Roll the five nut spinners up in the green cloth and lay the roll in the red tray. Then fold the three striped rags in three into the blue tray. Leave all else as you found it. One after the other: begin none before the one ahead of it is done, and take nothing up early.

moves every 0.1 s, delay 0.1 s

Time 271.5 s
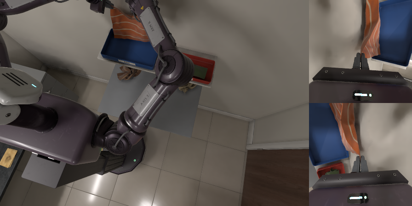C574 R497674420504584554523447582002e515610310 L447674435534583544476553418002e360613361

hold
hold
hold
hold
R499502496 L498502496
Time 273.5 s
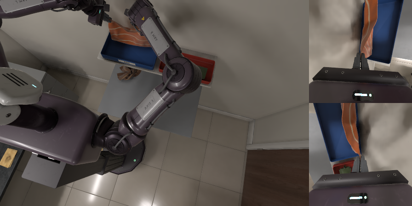C574 R494681405501590544525457587002e520610304 L443681419531589534475543413002e354615362

R496502486497500501500 L496502487497500501500e500498499
R495501487 L496502487e499498498
R496501488498500501500 L496501487498500501500
R497501488497500501500e498498500 L496501488497500501500
L497500493
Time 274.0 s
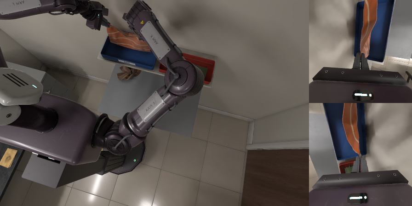C574 R492683398500592540526462589002e522610302 L441683412530591530474538411002e352614360

R498500497
hold
hold
hold
hold
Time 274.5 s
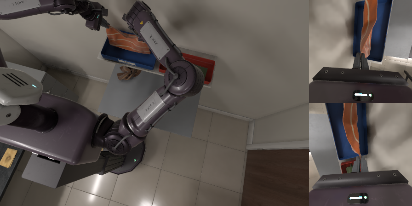C574 R492683397500592538526463589002e522609301 L441683412529591529474537411002e352614360

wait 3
R499499499
hold
hold
R498499495 L497500495
R497499490499500500500 L494500490499500500500
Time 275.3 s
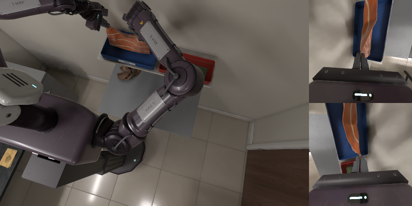C574 R492683397500592538526463589002e522609301 L441683412529591529474537411002e352614360

R495500486498500500500 L492500487498500500500
R494501484 L492500487498500500500
R495504485498500501500 L492503487498500501500
R496507487498500501500 L494507487498500501500
R497510489498500501500 L496510488498500500500
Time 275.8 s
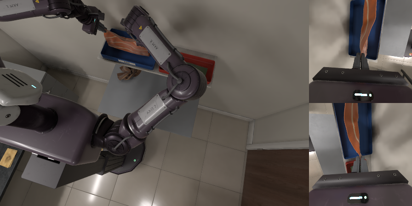C574 R490684390499593536526466590002e524609298 L437684405529592527474534410002e348614360

R498512490498500500500 L496512489498500500500
R497512489498500500500 L496513490498500501500
R496512489498500501500 L496513490498500501500
R496512489 L497512489
R497513489498500500500e501502502 L497512489499500500500
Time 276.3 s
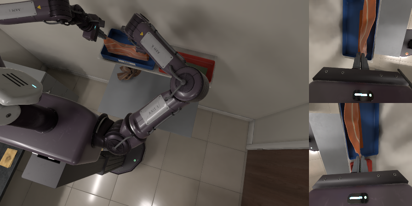C574 R488691385498595532526469591002e526612298 L435691400528593523474531408002e346617361

R497513489498500500500e500501503 L496512489498500500500
R496512490 L496513490498500501500
R497511491499500501500 L497512491498500501500
R498509492498500501500 L498509492
R498505494 L499505495
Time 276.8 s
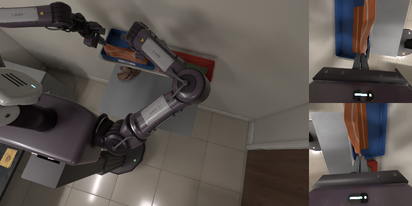C574 R487698380497595530527472592002e528614297 L434698395527594520474528408002e344619362

L499501497
R499499499
hold
hold
hold
R498500503 L498500504e503499500
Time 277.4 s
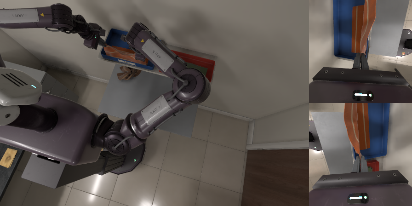C574 R487699380497596529526473592002e528614298 L434699395527594520474528408002e344620362

R497502508 L496501508e502500500
R498504512501500499500 L497504511e502503502
R500506514 L498507514501500499500e504506504
R502509513502500500500 L501509514e506505504
R503510513502500500500 L503510513502500499500
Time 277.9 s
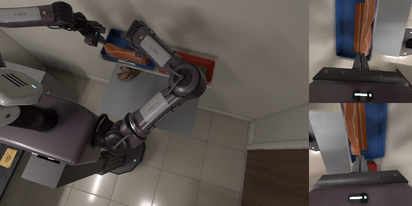C574 R487702386498595530526472592002e525615302 L433702401528594521474528408002e344621362

R505511512502500499500 L504511511502500500500
R504511512502500499500 L504511512502500500500
R503511512502500500500 L503511513502500499500
R503510513503500500500 L503511513502500499500
R503511512 L503511513502500499500
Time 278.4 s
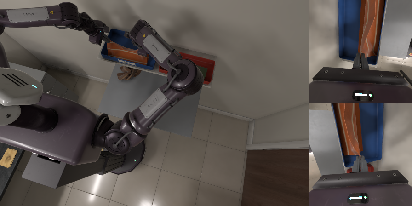C574 R489708393498594533526468591002e524618307 L435708409528593524474531409002e348624365

R503510512502500499500 L503511512502500499500
R503511513502500499500 L503510512502500499500
R504511513502500499500 L503510513502500500500
R504511512502500499500e498514511 L503511513503500500500
R503510512502500500500 L503511512
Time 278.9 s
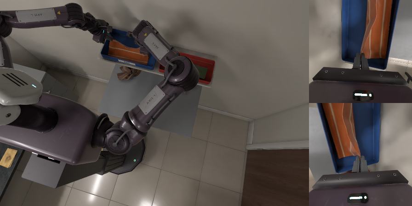C574 R491715401499593537526465590002e523622312 L438714416529592527474535410002e352628367

R503509510502500500500 L503509510502500499500
R502506508502500499500 L502507508
R501503504 L500504504
hold
hold
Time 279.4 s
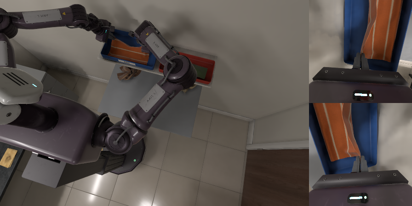C574 R493719406500592539525462589002e522627315 L439719422530591529474537411002e354631368

hold
hold
hold
R500495501501500500500 L500495501501500500500
R500491503 L500491503
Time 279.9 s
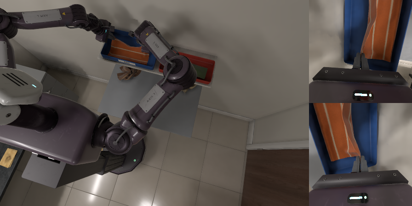C574 R493719406500592539525462589002e522627315 L439719421530591529474537411002e354631368

R500489504502500500500 L500489504502500499500
R501489504 L500489505502500499500
R501489504502500499500 L500489505
R500491504 L500491504501500500500e506495499
R500495502 L500495501
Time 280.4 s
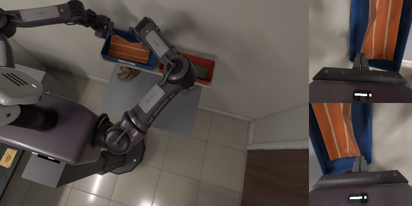C574 R493713409501591542525459588002e522625314 L440713425531590532475540412002e354629368

hold
hold
hold
R498495494 L497495494
R497490489499500500500 L496491489499500500500
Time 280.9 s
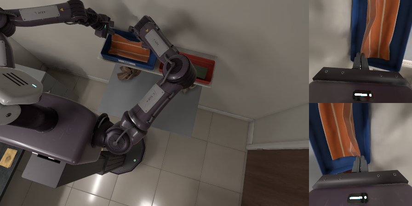C574 R494712409501591542525459588002e521625314 L440712425530590532474540412002e355628368

R495486484498500501500 L495487485498500500500
R494485482497500501500 L494484483498500501500
R494484482497500501500 L494483482497500501500
R494484482497500501500 L494484482497500501500
R494486482497500500500e499491495 L494486483497500501500
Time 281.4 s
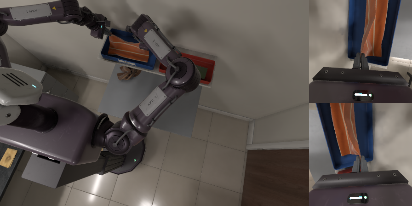C574 R491705401499592538526463589002e524621310 L437705417530591529474536411002e351624366

R494488482497500500500e498491495 L494488482497500501500
R494489483497500501500e499494496 L494490482497500501500
R494491482496500501500e500496497 L494491482496500501500
R495493483496500501500e500497498 L495493483496500501500
R496496485496500501500e500498499 L496496485497500501500
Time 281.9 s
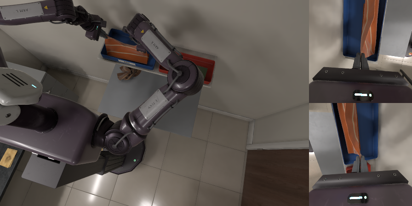C574 R488699392498595532526469591002e525617305 L434699408528593523474531409002e347621363

R499501496e498501504 L499501496
R502506508501500500500e496504509 L502505508500500500500
R504509514 L503509514501500500500
R504509514502500500500 L503509514502500499500
R503509512502500499500 L503509512502500499500
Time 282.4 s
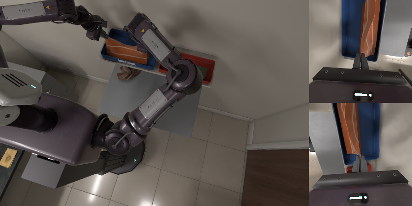C574 R489701394498595531526470592002e524618307 L435701410527594522473530408002e348621364

R502508510503500499500 L503508510502500499500
R501508508 L502509508502500499500
R502509508502500499500 L502509508503500499500
R503510509502500499500 L502510508
R503511509502500500500 L502510509502500500500
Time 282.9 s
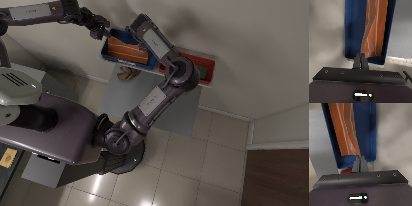C574 R490707400499594535526466591002e523621310 L436707416529592526474534410002e350625366

R503510509502500500500 L503510510502500499500e509504503
R502510508502500499500 L502510509502500499500
R502508507503500499500 L502508507502500499500
R501506505 L501507505502500500500
R500503502
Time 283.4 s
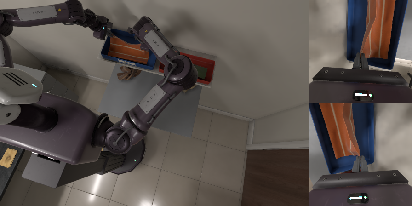C574 R492713406500592539525463589002e522624313 L438713421530591529474537411002e353627367

L499500500
hold
hold
hold
R500499499
R500500500 L500500500
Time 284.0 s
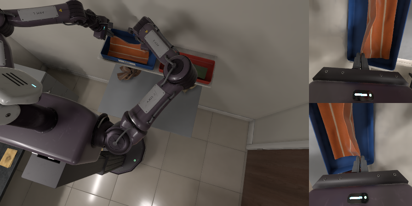C574 R492713406500592539525463589002e522625314 L438713422529591529474537411002e354628367

R500503501 L500501503
R500507501 L500502505
R499509500 L499503506
R499510498 L499505504
R499510496e497503504 L499508499
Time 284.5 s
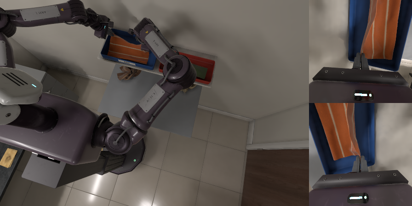C574 R492717407500592539525463589002e522627315 L438715425529591529474537411002e355629368

R498509493499500500500 L498510495
R496505489498500501500 L497510492
R496503486497500501500 L496508490499500500500
R496503486497500501500 L495506486497500500500
R496503486497500501500 L495504484496500501500
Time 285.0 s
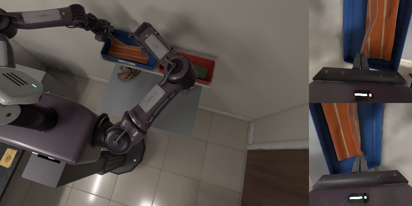C574 R491721403499593536526466590002e522627315 L437720422529591528474536410002e354631368

R497504487496500501500 L495503484496500501500
R497505488 L495503485497500501500
R496507489497500500500 L495505486497500501500
R496508490497500501500 L496507487497500501500
R497507491497500501500 L496508488497500501500e503502501
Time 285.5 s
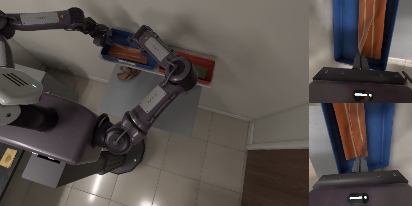C574 R489724397498595530526472592002e523628314 L435723414528593522474530408002e351632368

R498507490 L497509489497500501500e503502501
R497507490498500500500 L497508489497500501500e503502501
R497507491498500501500 L497508489497500501500
R498506493498500501500 L497508491498500500500
R498506493498500501500 L497508492498500500500
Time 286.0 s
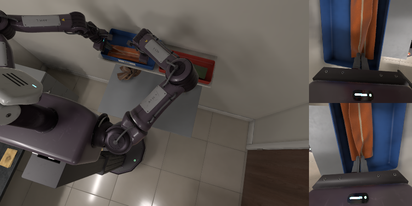C574 R488728392496596526527476593002e524630314 L434728409526595517473524407002e351633368

R498506494498500500500 L497507493498500501500
R498506494498500500500 L498507494498500501500
R499505495 L498506494
R499504496 L498504495499500500500
L499502497
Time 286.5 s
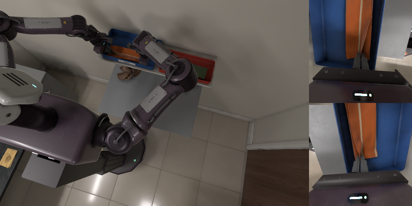C574 R488732390496597523527479594002e524631314 L433732406525596514473521406002e351635369

hold
hold
R499499498499500500516 L499499497500500500516
L498499496
R499500498500500500500 L498500496
R499500497 L499500496
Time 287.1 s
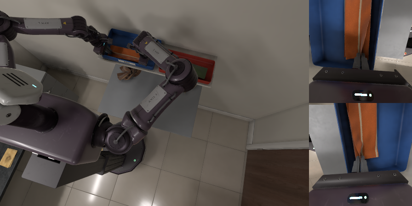C574 R487732390495597523527479594002e524632315 L432732405525596514473521406002e351635369

L499500496
hold
hold
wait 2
R500496498 L499495499
R500492498 L499491498
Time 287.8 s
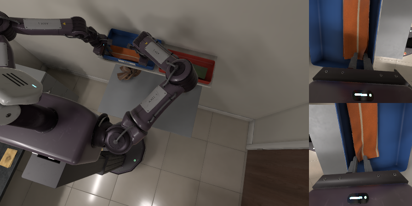C574 R487732389496597523527479594018e524632314 L432733404525596514473521406018e350635369

R499489498 L499489498
R499488497e498493499 L499489498
R500486497e499493498 L498486498
R500483497e499491497 L498483497
R500478496501500500500 L498479497501500500500
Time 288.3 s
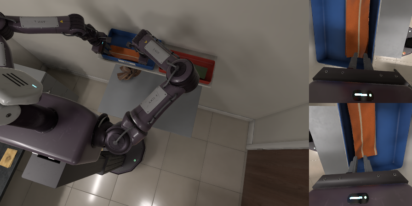C574 R487727388496597523527479594018e525629313 L432727404525596514473521406018e349633368

R500475495 L498475497
R500473495501500500500 L497473497501500500500
R500473495501500499500 L497472497501500499500
R501474495501500499500 L497474497501500499500e497486494
R500476496501500500500 L497477498501500500500e500487495
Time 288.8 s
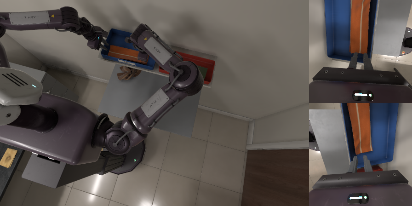C574 R488714387496597525527477594018e526623307 L431714403526595516473523406018e345627365

R500482497501500500500 L498482498
R500488497 L499487498501500500500
R500494498
L499498499
hold
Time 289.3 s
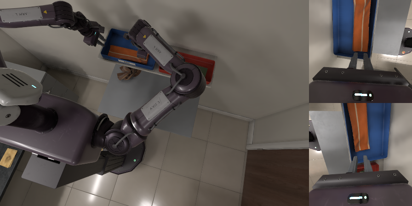C574 R488705385496596526527476593018e527619304 L430705402526595517473524407018e344623363

R499499499
R499499498500500500518 L498499499500500500540
R499499493500500502500 L494499500501502499540
R499500487501500504500 L488500502503505499540
R499501481501499507500 L481500505504507498540
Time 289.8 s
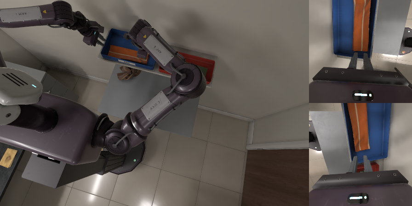C574 R488705385495596526527476593018e528620303 L429705403527595517472525407018e342623363

R499501475500499510500 L474500507506510497540
R499502468500498512500e522514467 L468501509507512496540
R498503463501498514500e523518460 L464501510508513496540
R498503462501498515500 L463501511508514496540
R499503462500498515500 L463502512508514496540
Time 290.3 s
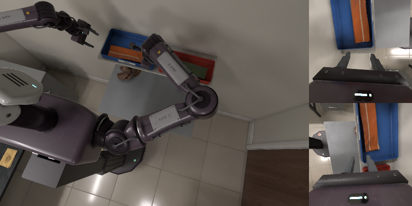C574 R488707370476593527529480594036e539627286 L414706408536591522457537418069e325627356

R500507463500498515500 L465505512509514496500
R500510465500498516500 L468508512509515495500
R502513467500498515500 L473515512508515496500
R504517470501498514500 L479522513508514496500
R505521474501499514500 L487529512508513496500e494522499
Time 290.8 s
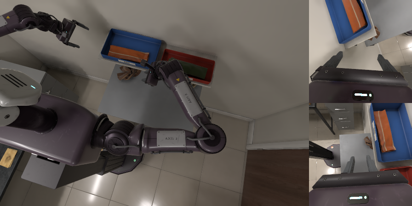C574 R488711351449582527530488595036e546644261 L396710415550583524440553440109e309637346

R506523477500499514500 L494534511507512496500
R506524478500498513500 L497536511507511497500
R507525479500498512500 L498535510507510497500
R507524480500499512500 L499534509506510497500
R506523479501499512500 L499534509506510497500
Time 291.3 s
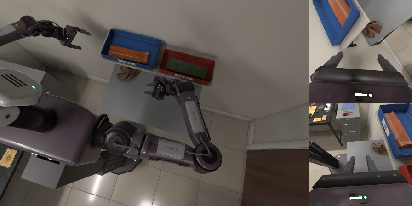C574 R491724339429566525530495595036e544654247 L392729421560577522433564462109e309646348

R505521481501499510500 L498532508506510497500e513518513
R505517484500499509500 L498528507505508497500e512519511
R503512489500499507500 L499520505504506498500
R502508492500499504500 L499513503503504498500
R501504495 L499506501
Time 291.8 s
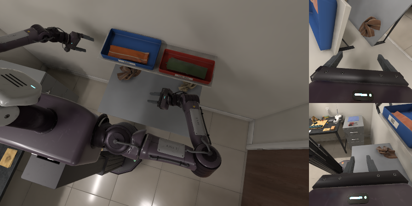C574 R494734330418551525528499596036e544654246 L392745426567572518431570480109e315654354

hold
R499499498
hold
hold
R499502499 L499502499
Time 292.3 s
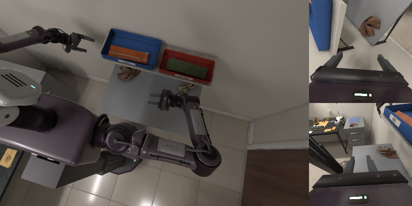C574 R494736329417550524528500596036e544654247 L392747427569571518432571482109e315655354

R499506499e501506503 L499506499e503507502
R500511499e501513502 L499511499e502513502
R500515499e500518502 L500515499e502518501
R499519499e501519503 L500519499e502521502
R499523499e501519505 L499523499e503523502
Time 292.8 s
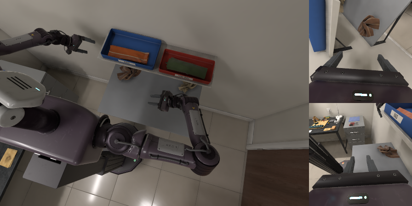C574 R494741329417551524528500596036e544659247 L392752427568571518432571482109e316660355

R500525499e502519507 L499525499e504524503
R500523499e501519505 L500522499e503523502
R500520499e501520503 L500520499e502521502
R499520498e501520503 L499520499e502522502
R499519498e501520503 L499519498e502521502
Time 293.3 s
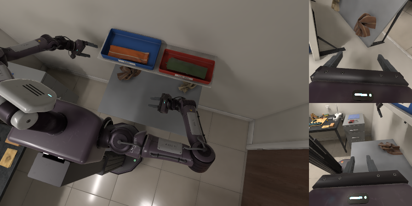C574 R494754329417550524528500596036e544670248 L392765427568571518432571482109e316672355

R499519499e501519503 L499519498e502521502
R500519499e501519503 L500518499e502521502
R500518499e501519502 L500518499e502521502
R500519499e501519503 L500519499e502521502
R500519499e501519503 L499519499e502521502
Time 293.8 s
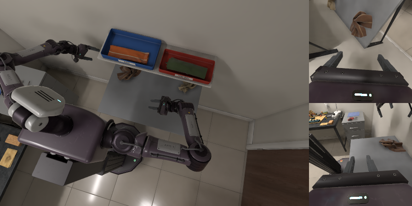C574 R494765329417550524528500596036e544681248 L392776427568571518432571482109e316683355

R499519499e501519503 L499520499e503521502
R499518499e501519502 L499519499e502520502
R499519499e501519503 L500519499e502520502
R500519499e501519503 L500519499e502521502
R500519499e501519503 L500519499e502521502
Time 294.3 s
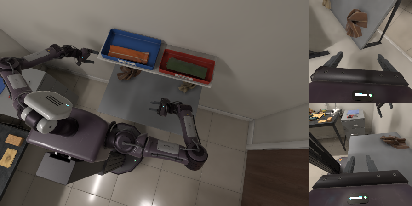C574 R494776329417550524528500596036e544692248 L392787427568571518432571482109e316694355

R500519499e501519502 L499518499e502520501
R500519499e501520502 L499518499e502520501
R499519499e501520502 L499519499e502522502
R499519499e501520502 L500519499e502521502
R500519499e500520502 L500519499e502521502
